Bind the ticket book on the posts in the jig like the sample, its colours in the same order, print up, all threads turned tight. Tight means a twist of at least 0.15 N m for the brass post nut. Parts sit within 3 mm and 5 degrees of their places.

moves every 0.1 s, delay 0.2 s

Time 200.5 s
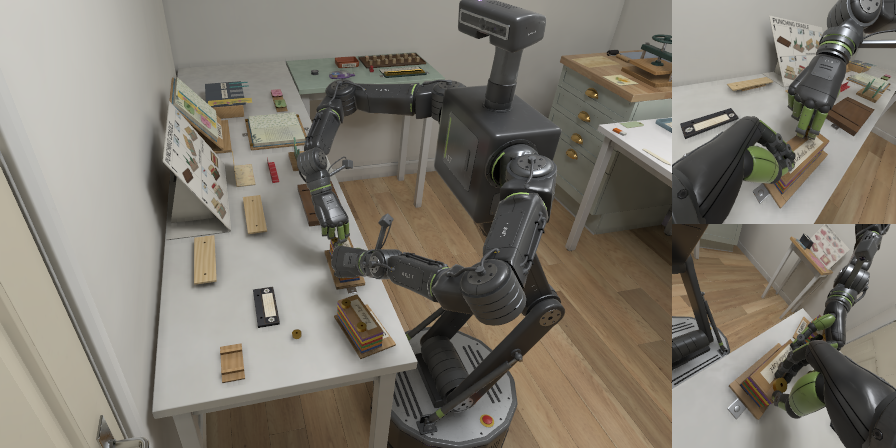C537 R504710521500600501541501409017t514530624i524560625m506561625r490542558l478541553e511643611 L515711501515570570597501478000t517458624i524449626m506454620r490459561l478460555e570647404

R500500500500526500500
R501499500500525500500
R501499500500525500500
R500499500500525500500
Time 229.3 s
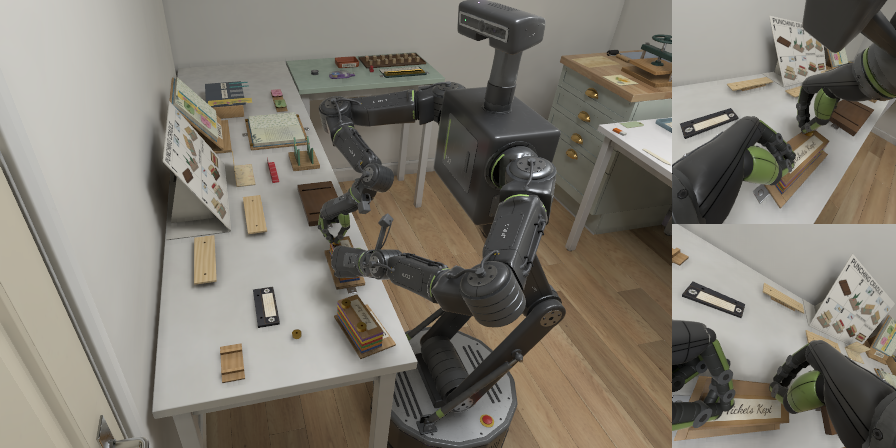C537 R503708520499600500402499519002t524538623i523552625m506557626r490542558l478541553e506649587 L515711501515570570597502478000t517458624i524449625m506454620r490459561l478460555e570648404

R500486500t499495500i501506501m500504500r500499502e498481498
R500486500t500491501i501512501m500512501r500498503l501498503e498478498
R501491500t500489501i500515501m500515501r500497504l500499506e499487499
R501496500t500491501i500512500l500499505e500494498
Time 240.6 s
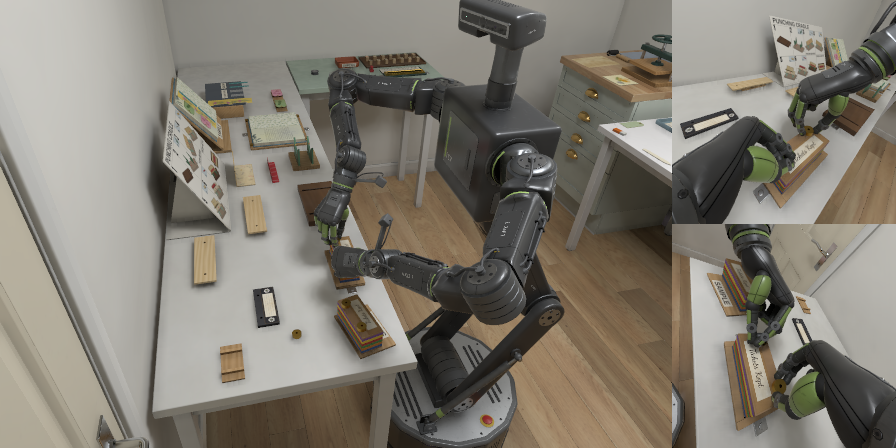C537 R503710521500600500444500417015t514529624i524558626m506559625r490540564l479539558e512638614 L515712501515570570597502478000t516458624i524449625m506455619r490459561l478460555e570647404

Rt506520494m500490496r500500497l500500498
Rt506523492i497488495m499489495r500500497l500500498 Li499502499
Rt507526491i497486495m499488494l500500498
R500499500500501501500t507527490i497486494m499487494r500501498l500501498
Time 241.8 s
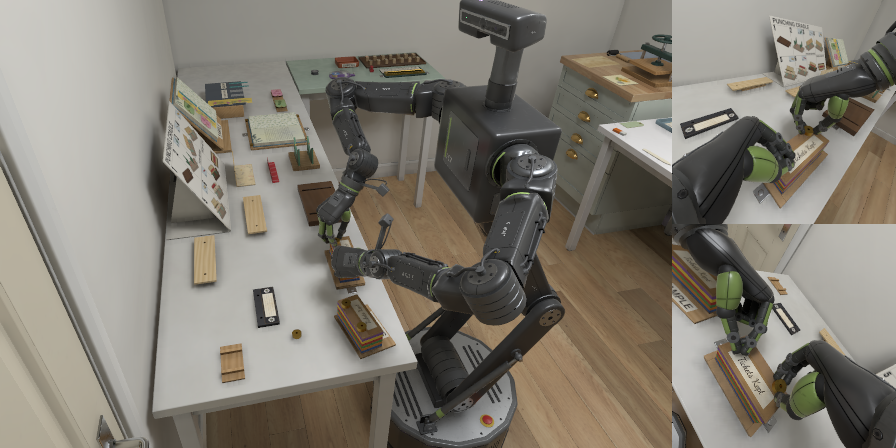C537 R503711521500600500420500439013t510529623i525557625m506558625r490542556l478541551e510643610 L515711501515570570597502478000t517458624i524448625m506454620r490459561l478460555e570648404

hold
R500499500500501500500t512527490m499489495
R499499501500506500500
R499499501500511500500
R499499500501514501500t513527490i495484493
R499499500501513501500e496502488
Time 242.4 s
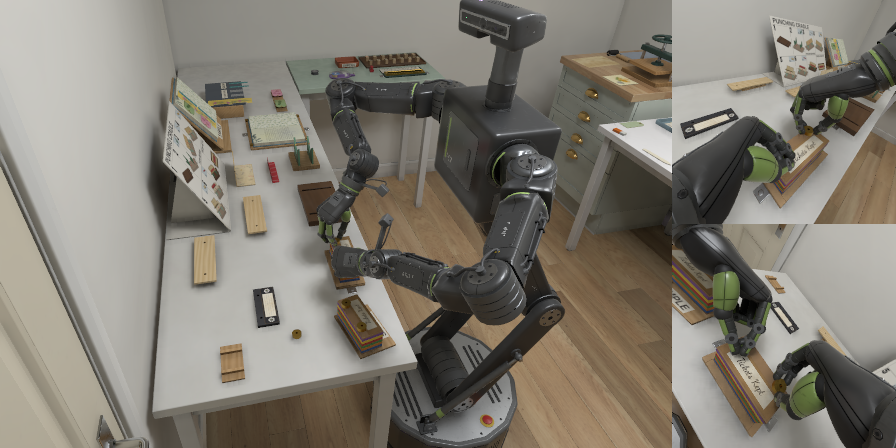C537 R503711521501600500418500442013t511530623i526556625m505558625r490543556l478542551e510644609 L515711501515570570597502478000t517458624i524448625m506454620r490459561l478460555e570647404

R500499500500509500500
Rt511528489i495483492m501492496
hold
hold
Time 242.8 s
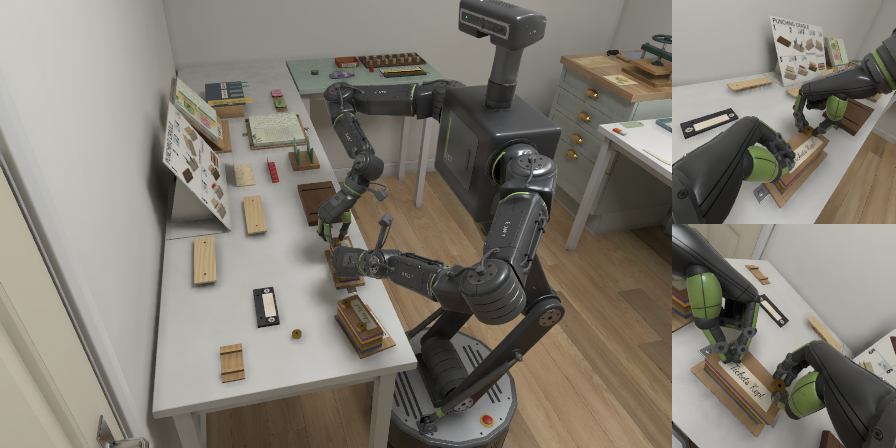C537 R503710521500600500410500457013t515529624i525557625m505556624r490543556l478542551e509645605 L515712501515570570597501478000t517458624i524448625m506454620r490459561l478460555e570647404

Rt506521493i495487494m500494497
Rt502507498i498495498m499498499
Rt500499500i500501500m499501500
Rt500497500i501503500m500503500
Rt500496500i500505500m500505500 Li499503499
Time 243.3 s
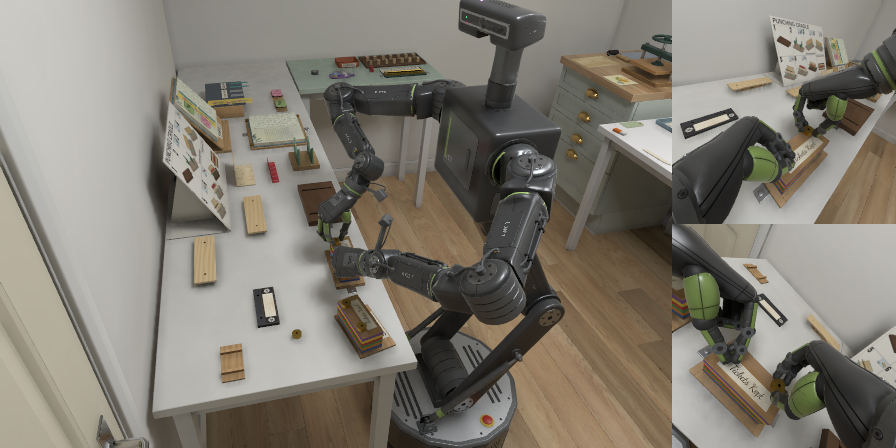C537 R503710521500600500409500458015t516528624i526557625m506557624r490543556l478542551e509645605 L515712501515570570597501478000t517458624i524448625m506455619r490459561l478460555e570647404

Rt500495500i499511500m501510501r500498504l500500503
Rt499497500i498508500r500499504l500499503
Rt499502500r500498507l501498506
R501500500500498500500l501499503
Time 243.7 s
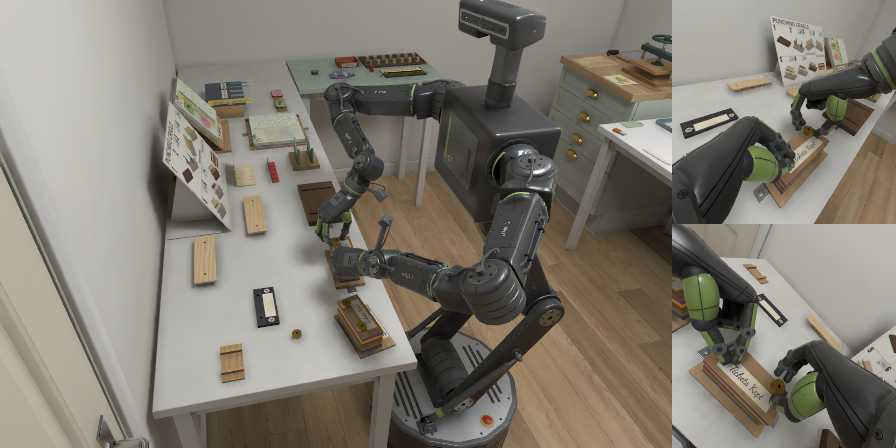C537 R503710521500600500409500458030t516522624i525567625m506566625r490541559l478541553e509645605 L515712501515570570597501478000t517458624i524448626m506455619r490459561l478460555e570647404

R501500499500487500500i499500500r500501503l500500503
R501499500500475500500r500500502l500500502
R501499501500470500500r500500502e506485520
R501499500500472500500
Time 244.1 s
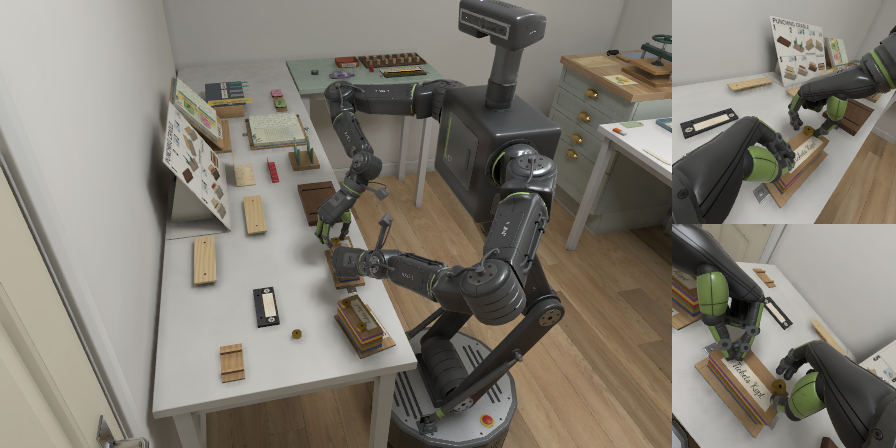C537 R503711521500600500416500446029t515525624i524568625m506568625r490541564l478540557e509645607 L515711501515570570597501478000t517458624i524448626m506454620r490459561l478460555e570647404

R500499499500482500500r500500501l501500501
hold
hold
Rl500499501
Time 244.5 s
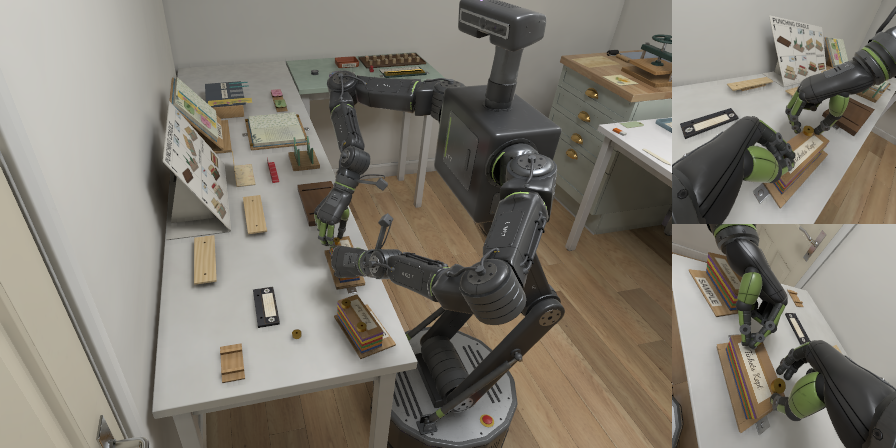C537 R503710521500600500438500422028t515525624i524568625m506568625r490541565l479540559e511640613 L515712501515570570597501478000t517458624i524448626m506455619r490459561l478460555e570647404

hold
R501500500
R502500500
hold
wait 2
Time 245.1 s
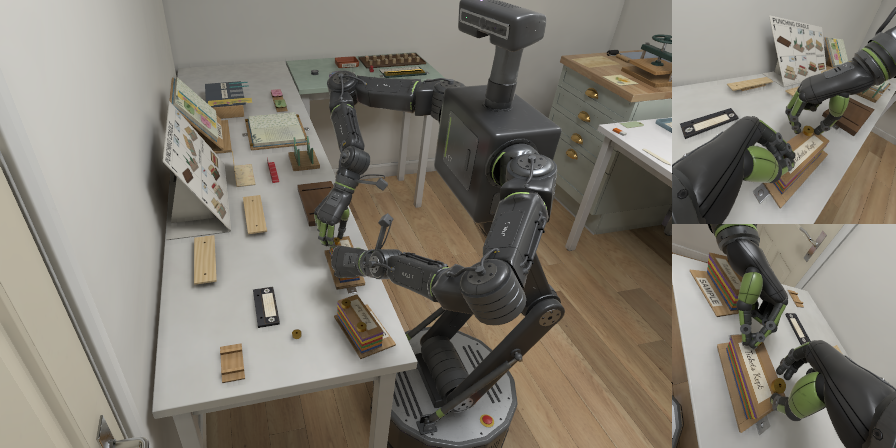C537 R503711521500600500438500422028t515525624i524568625m506568625r490541566l478539560e511640613 L515712501515570570597501478000t517458624i524448626m506455619r490459561l478460555e570647404

hold
Rt500504500i500496500m500495500
hold
Rt500504500i500496500m500495500
Rt500499500i500496500m500495500
Ri500496500m500495500
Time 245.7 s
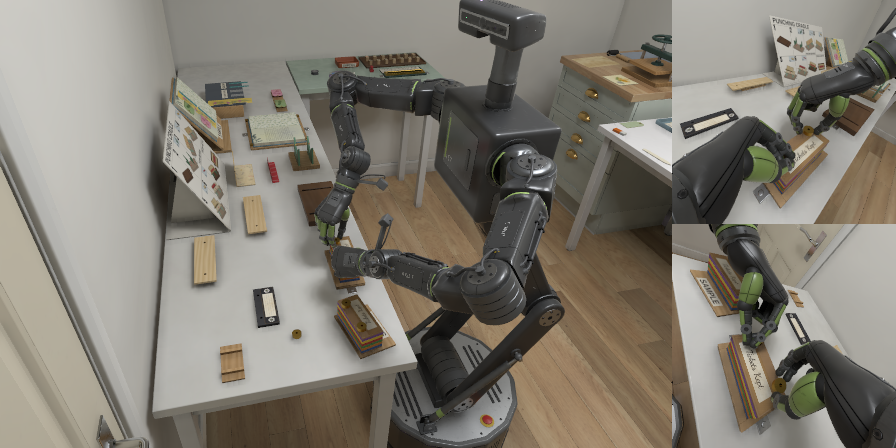C537 R503711521500600500438500422022t515528624i524565625m506564625r490541566l478539560e511640613 L515712501515570570597501478000t517458624i524448626m506455619r490459561l478460555e570647404

Ri500496500m500494500
Ri500495500m500500499
R501500501500501500500t500502500i499500500m500498499
R501500501500506500500t501513497i499495498m499493497r500500499l501501498
R501500500500511500500t502522493i498491496m499488495r500500497
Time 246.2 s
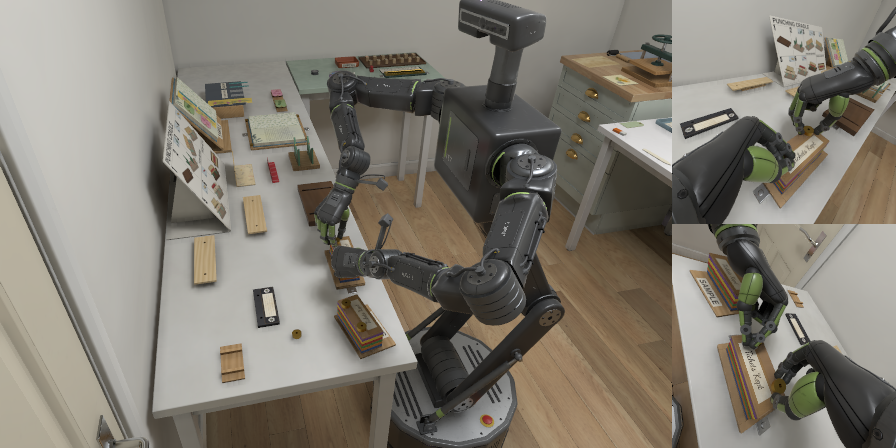C537 R503710521500600500437500422019t515526624i524560626m507560626r490541566l478539560e511640613 L515712501515570570597501478000t517458624i524448626m506455619r490459561l478460555e570648404

R501499500500514500500t502521493i498489496l501500497
R501499500500513500500t503521493m500489495r500500497l501500497
R500499499500508500500t505522493i498488496m499488495r500500497
Rm499487494r500500497l500500498
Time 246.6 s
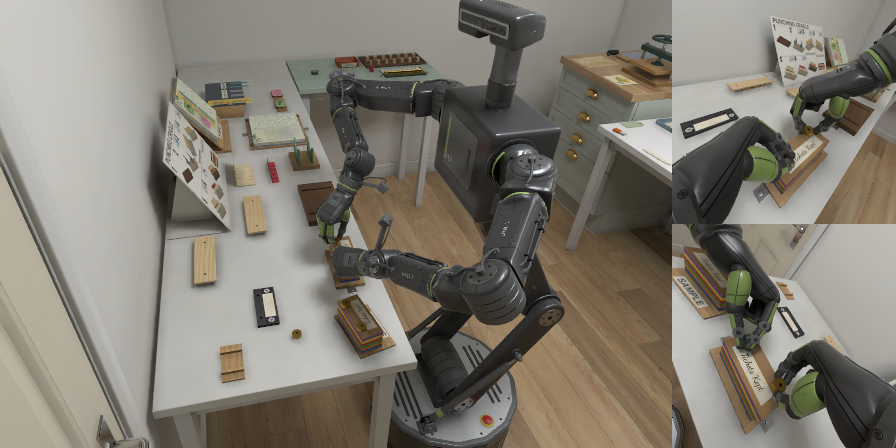C537 R503711521500600500424500435015t513530624i524560625m506558625r490541563l479539557e511643611 L515712501515570570597501478000t517458624i524448626m506455619r490459561l478460555e570647404

Rt506525491i498488495r500500497l500500498
Rt507528489i497486494m500487493l500500498
R501499500500501500500t507530488m499486493r500501497l500501498
R501499500500506500500l500501498
R501499499500511500500t508529488r500501498
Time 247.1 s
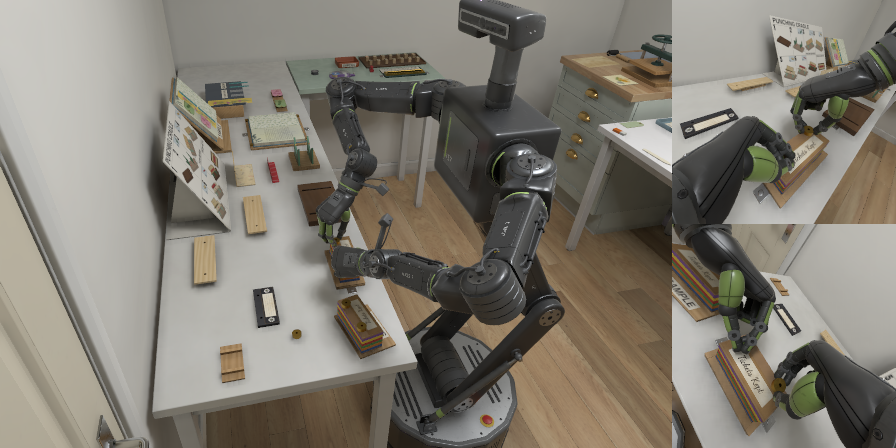C537 R503711521500600500423500437014t513530624i524559625m507557625r490540559l479540553e511643611 L515712501515570570597501478000t517458624i524448626m506455619r490459561l478460555e570647404

R501499499500513500500e496501490
R501499498500513500500i496484494m501489495r500501499l500501499
R501499498500508500500
R501498498500503500500
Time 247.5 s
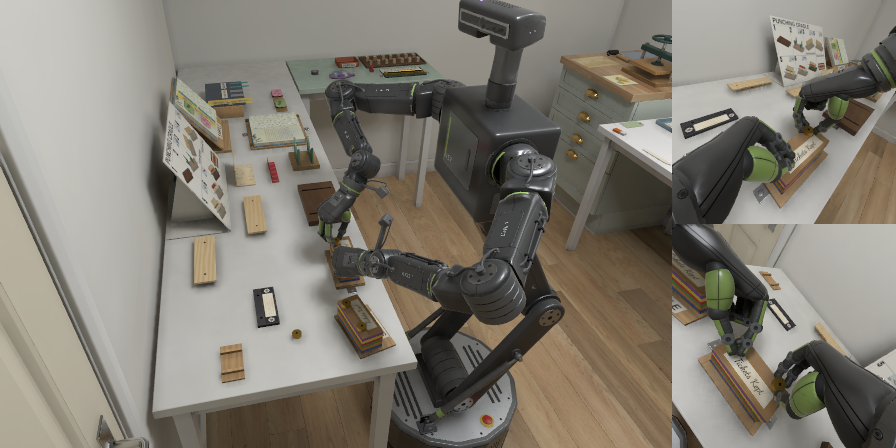C537 R503711522500600500415500447011t512531623i525560625m504554624r490541557l478540552e510644608 L515712501515570570597501478000t517458624i524448626m506455619r490459561l478460555e570647404

hold
Rt510528489i496482493r499501499
R501499498500501500500
R501499497500506500500
R502499497500511500500
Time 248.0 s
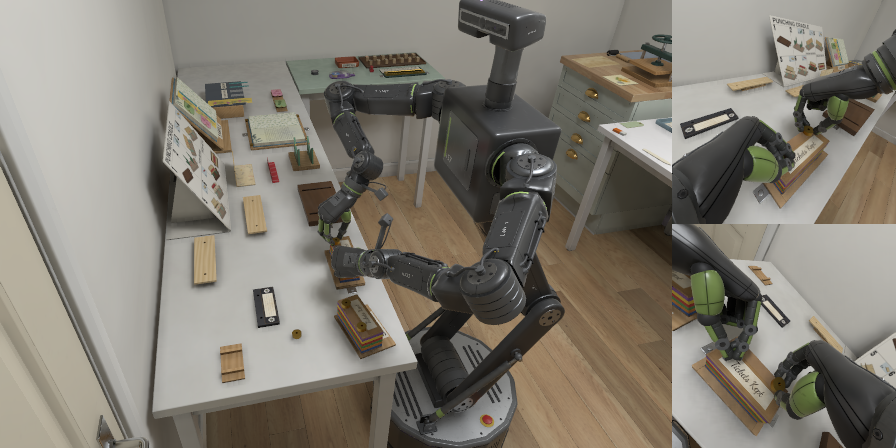C537 R503711522500600500411500454011t511531623i524560625m505554625r490542556l478541551e509645607 L515712501515570570597501478000t517458624i524448626m506455619r490459561l478460555e570647404

R502499496500513500500t511528488i498482492m500492495
R502499496500513500500
R502499496500508500500
Ri497482492m500495497
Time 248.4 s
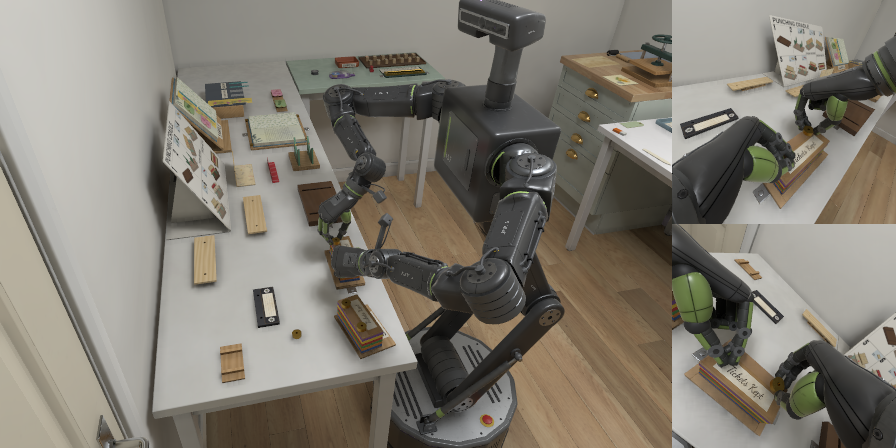C537 R503711522500600500406500466010t511531623i522560625m505553624r489543556l478542551e509647603 L515712501515570569597501478000t517458624i524448625m505455619r490459561l478460555e570647404

Rt513527489i497481492
hold
Rt510520494i499485495m500497499
Rt504507498i499495498m500499499
R502499495t500499500i499501500m500501500
Rt500497500i499504500m500503500
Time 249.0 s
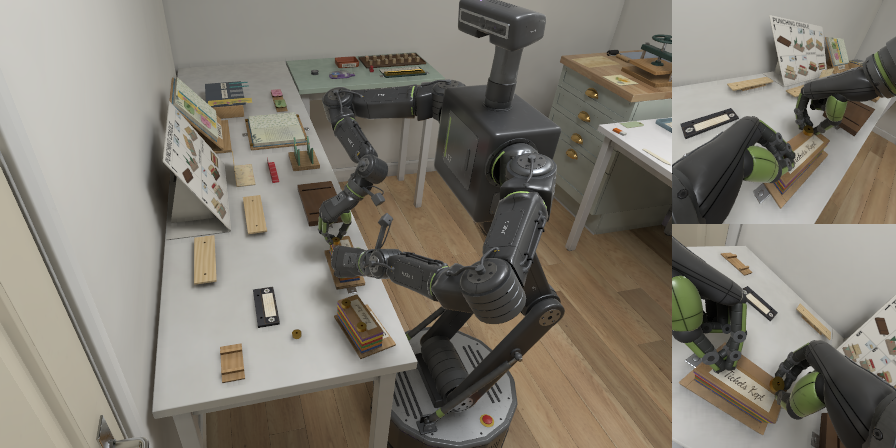C537 R503711522500600501404500473009t511532623i523560625m505551623r489543556l478542551e508648601 L515712501515570569597501478000t517458624i524448625m505455619r490459561l478460555e570647404

Rt501496500i499505500m500505500
Rt503492500i500509500m500515501r500498504l501499504
Rt505493501i501506500m501517501r500499504l500499503
Rt504497501i501503500m502515501r500498507l501498506 Lt499497498
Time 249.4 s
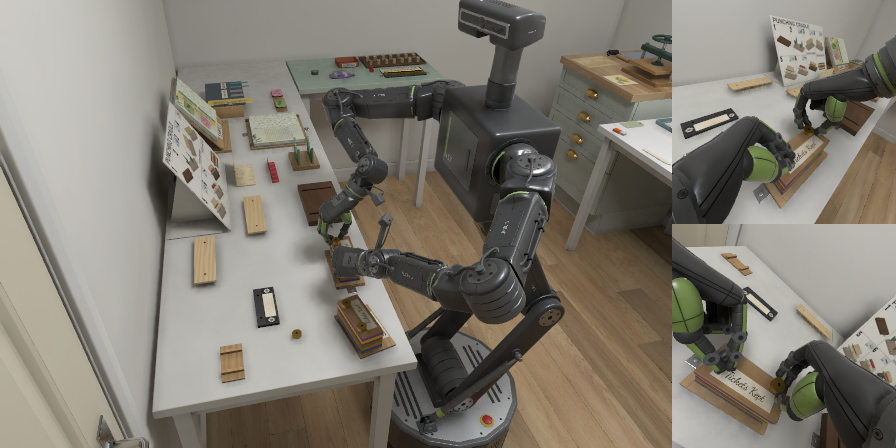C537 R503711522500600500404500473018t510528623i522564625m505556623r489543556l478542551e508648601 L515712501515570569597501478000t517458624i524448625m506455619r490459561l478460555e570647404

Rt502501501m501504501l500500503
Rm500498501r500500503l500500503
Rr500500502l500500502
Rr500500502
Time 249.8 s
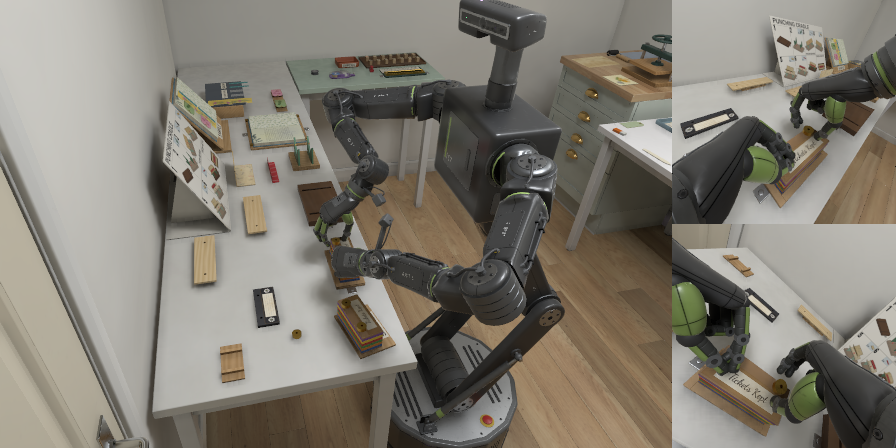C537 R503711521500600500404500473033t514523624i523570625m506572625r490540563l478540557e508648601 L515712501515570570597502478000t517458624i524449625m506454619r490459561l478460555e570648404

hold
Rr500500501l501500501
hold
R501498500 L504512497
R501490500 L504504497
R499480502500501500500 L504493497498500499500m500497504
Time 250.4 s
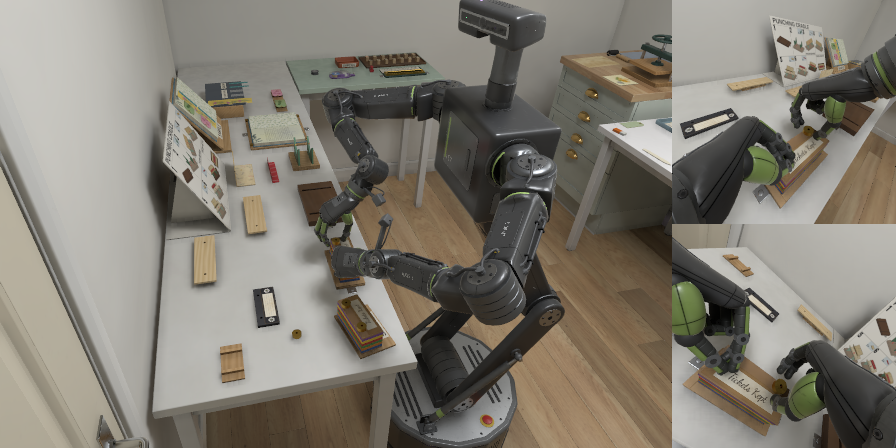C537 R503711521500600500404500473031t515524624i523570625m506570625r490540566l479540559e508648601 L515712501515570570597501478000t517458624i524449625m506455619r490459561l478460555e570648404

R493475512500502501500e502484513 L500480494496501500500t499498500i500501500m500495504r500500501l501500501
R487475524499503502500e506480527 L495469492493502502500t499504500i500497500m501491503r500501503l501501503
R481481535499505503500 L491474489488504503500t499507500i501491501m501489503r500501505l500501504
R477488542499506504500 L489486487485505503500t499507500i500493500r500501503l500501504
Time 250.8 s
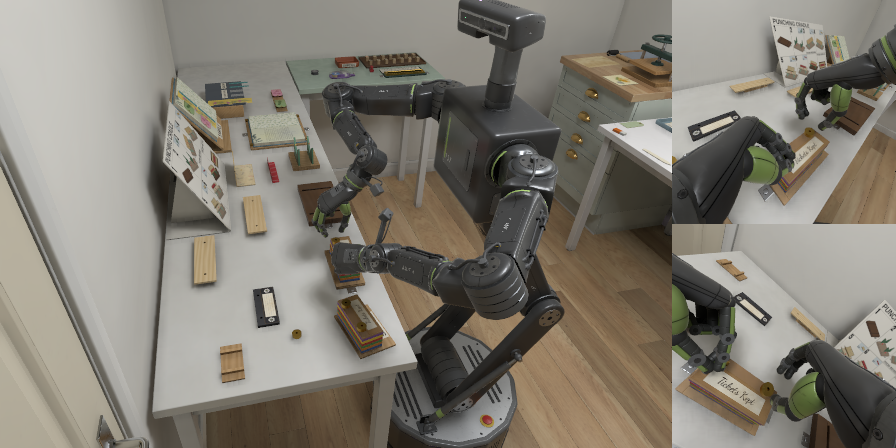C537 R501702524499600500403499475031t515524624i523570625m506570625r490540566l479540559e508644603 L514706498516573566597500477000t516458624i524448626m506451623r490459561l479460555e570642404

R475490544498506506500 L486493484483505504500t500506501i500494500m500494501r500500502l500500502e488466510
R475490544498506509500 L486497483483505504500t500506501i499495500m500494500e491479508
R476490542498506512500 L487498482484505504500i500496500e493487507
R477491541498506514500 L487498481484505505500t500504500i500496500m500496500e495492505
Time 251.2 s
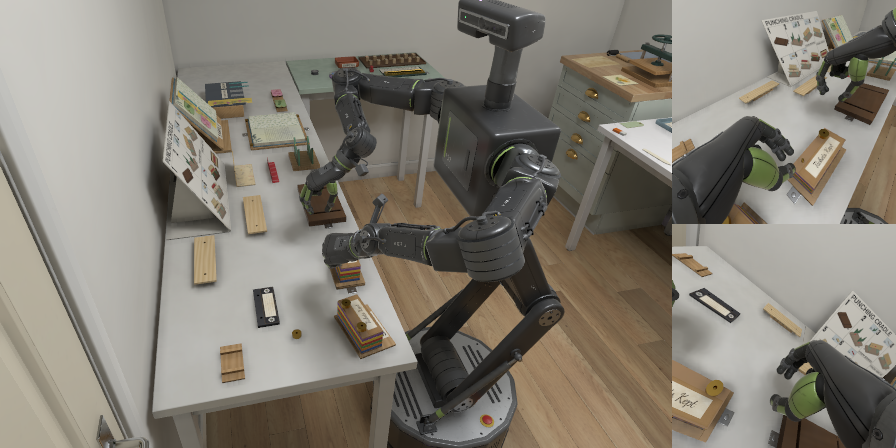C537 R491697542492600498402491484031t515524624i523570625m506570625r490540566l479540559e515639621 L508701491515587547596500470011t515466624i524440626m506440626r490460566l478461559e565625406

R477491542499506514500 L485499479484505505500t500504500i500496500m500496500e496498503
R476490542499507515500 L482498476484505505500t500504500i500496500m500496500e497503501
R476491542499507515500 L478499470484505505500t500506500i500494500m500494500e497504501
R476492542499506515500 L474500465485505505500m500496500e498506500
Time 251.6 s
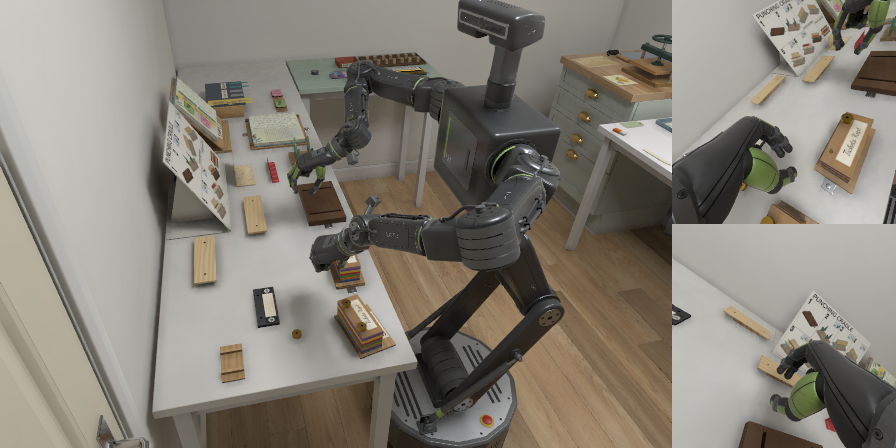C537 R480693561471596498404471493031t515524624i523570625m506570625r490540566l479540559e527639637 L501701482510596524593499463022t515472625i524435626m507434626r490460566l478461559e564621408

R476492542499506515500 L473499461487505505500t500505500i500495500m500496500
R477492541500506515500 L473499461489505504500
R476491541500507515500 L473501461493504503500m500498500
R477491540500506514500 L475505464498504502500
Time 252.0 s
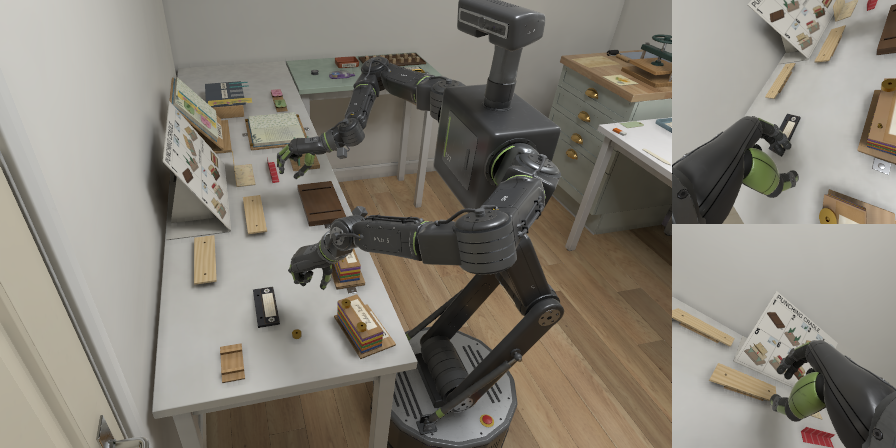C537 R468689579451587501413451502031t515524624i523570625m506570625r490540566l479540559e540640647 L489701466504600503590498457034t515477625i524428626m507429626r490460566l478461559e563623408

R481493534500505512500 L484517475
R486494524501504509500 L493528489
R493496512501502505500 L499528497
R498497504500501502500 L501521499e493509504
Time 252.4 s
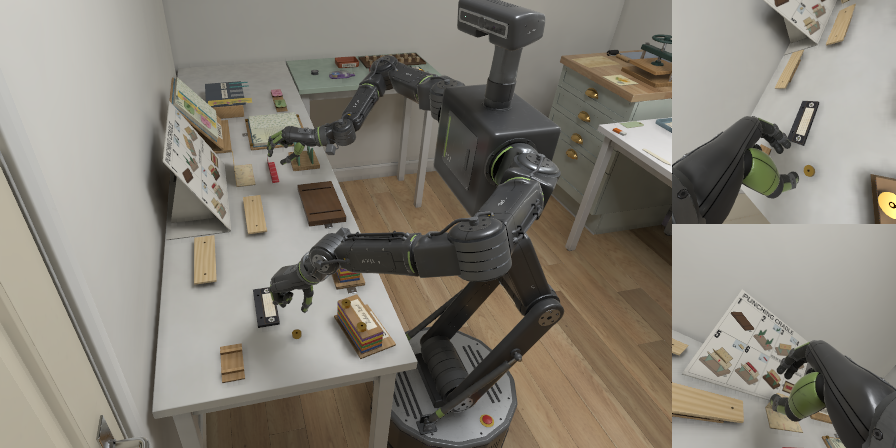C537 R459686596436576506424436508031t515524624i523570625m506570625r490540566l479540559e548640652 L479707453502600499589498454036t515479625i524427626m507428626r490460566l478461559e562627408

L502511500
R502499500
hold
hold
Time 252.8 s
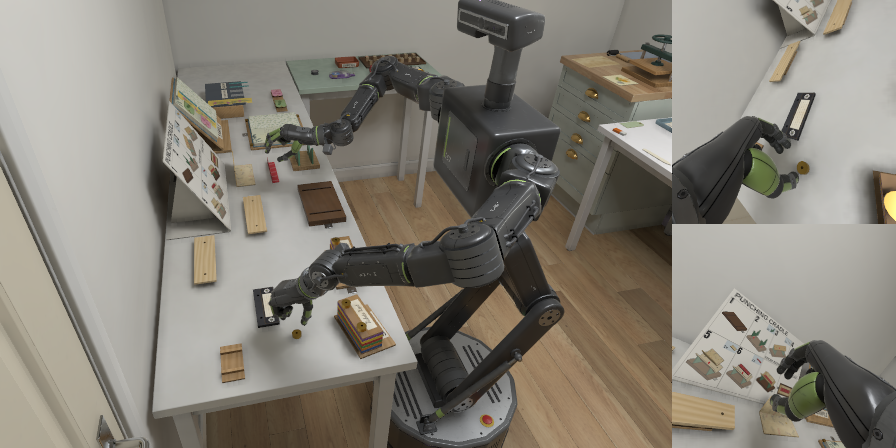C537 R457685598434574507426433509031t515524624i523570625m506570625r490540566l479540559e549641652 L479715453501600499588498453036t515479625i524427626m507428626r490460566l478461559e560631410

hold
R501499499
hold
R501498499 L501499499
hold
R501498499
hold
